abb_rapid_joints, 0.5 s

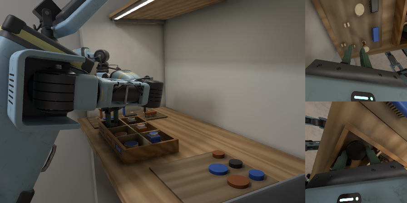R joints 111 -6 -85 87 82 -92 -30, 410 129 43, -3 5 -100, 85 53 0, 56. L joints 139 63 -99 105 -80 95 2, 491 353 154, 0 0 -100, -64 -77 0, 24. Torso joints 350. Base. Camera -85 -843 358, 59 78 -19, 79 -61 -4
T_ROB_R: MoveAbsJ [111.3,-5.8,-85.2,86.9,81.8,-92.4,-29.9], vmax, fine, tool0;
T_ROB_R: g_MoveTo 55.8;
T_ROB_L: MoveAbsJ [138.9,63.0,-98.7,105.1,-80.3,95.1,2.4], vmax, fine, tool0;
T_ROB_L: g_MoveTo 24.2;
Set_torso [350.0];
Set_base [0.0,0.0,0.0];

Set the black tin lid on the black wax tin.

T_ROB_R: MoveAbsJ [112.0,-7.2,-86.4,86.0,81.2,-93.7,-29.3], vmax, fine, tool0;
T_ROB_R: g_MoveTo 70.8;
